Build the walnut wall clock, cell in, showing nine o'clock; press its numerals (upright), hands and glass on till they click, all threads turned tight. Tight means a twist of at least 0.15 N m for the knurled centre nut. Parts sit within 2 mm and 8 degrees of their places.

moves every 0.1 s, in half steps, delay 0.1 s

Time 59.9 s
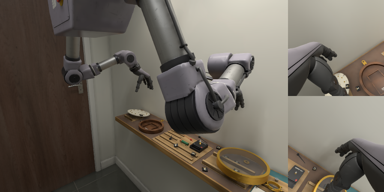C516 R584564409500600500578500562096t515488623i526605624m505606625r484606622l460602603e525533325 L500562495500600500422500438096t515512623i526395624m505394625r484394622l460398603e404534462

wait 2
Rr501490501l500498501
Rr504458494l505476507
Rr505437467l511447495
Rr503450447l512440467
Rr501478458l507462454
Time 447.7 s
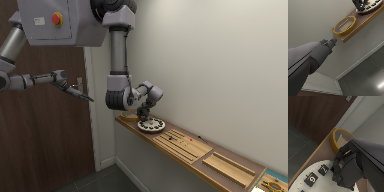C516 R498612486500600500438500579000t514542607i521549609m505545563r488543556l472540551e476549400 L389593501500600500417500444029t556396575i530357596m505347602r480355597l456377585e342534413

R500526500t503504498i500496497m500500499r500500499l500501499
R499524498t502502500i500498499m500500501r500499501l500500501
R499524496t503505499i500495498
R499508496t503507499i500494498
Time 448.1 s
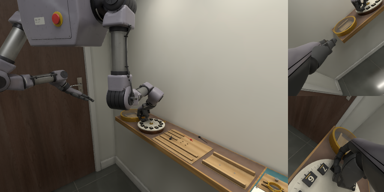C516 R498614486500600500438500579000t514541606i521548607m505545562r488543555l472541550e477549401 L389594500500600500417500444029t556396575i530357596m505347602r480355597l456377585e342533413

R499494496
R499490496l500500499
R503488501m500500499r500501499
R521492520
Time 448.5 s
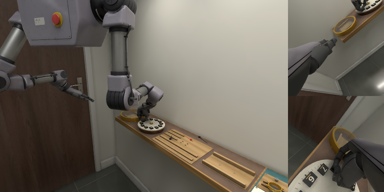C516 R498613486500600500438500579000t514542607i521549609m505545563r488542556l472540551e476549400 L389594500500600500417500444029t556396575i530357596m505347602r480355597l456377585e342534413

R537496536
R533502531t503506497
R514510512
R502520499
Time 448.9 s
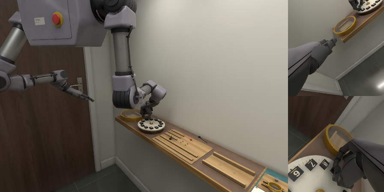C516 R504612491500600500438500579000t514542607i521549609m505545563r488543556l472540551e482549406 L389593501500600500417500444029t556396575i530357596m505347602r480355597l456377585e342534413

R500524500t503504498i500496497m500500499
R502524499t502502500i500498499m500500501r500499501l500500501
R499522498t503505499i500496498m500499502
R499508496t503507499i500495498m500500501
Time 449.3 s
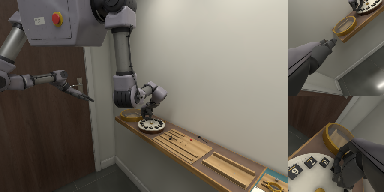C516 R504614491500600500438500579000t514541606i521548607m505545562r488543556l472540551e482549406 L389594500500600500417500444029t556396575i530357596m505347602r480355597l456377585e342533413

R499494496
R499490498l500500499
R500488500
Ri500494496m500500499r500501499
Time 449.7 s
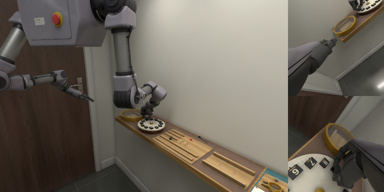C516 R504613491500600500438500579000t514542607i521549609m505545563r488542556l472540551e482550406 L389594500500600500417500444029t556396575i530357596m505347602r480355597l456377585e342534413

hold
hold
R500488500t503504498i500495497m500500501r500499501l500500501
R503476497t502497499i500503499m500499505r500498504l500499504
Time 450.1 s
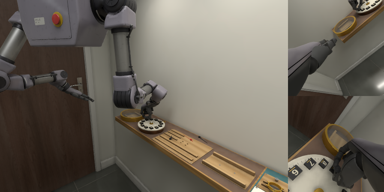C516 R504612491500600500438500579000t514542607i521549609m505545562r488543556l472540551e482549405 L389593500500600500417500444029t556396575i530357596m505347602r480355597l456377585e342534413

R517466486500506500500t502490501i501511501m500498510r500498507l501497506
R531462471500516500500t501487501i501514501m500500508r500500507l500499505
R550468454502540499500t500491501m500500506r500499506l500499505
R564478443502564499500m500500503r500499504
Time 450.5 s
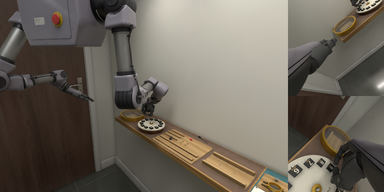C516 R507606488500600500442500582002t516534608i522559609m505543571r489541562l473538556e485549400 L389593500500600500417500444029t556396575i530357596m505347602r480355597l456377585e342533413

R564488439502578499500
R558492447504580499500
R553494451504582499500
R552494453504582499500
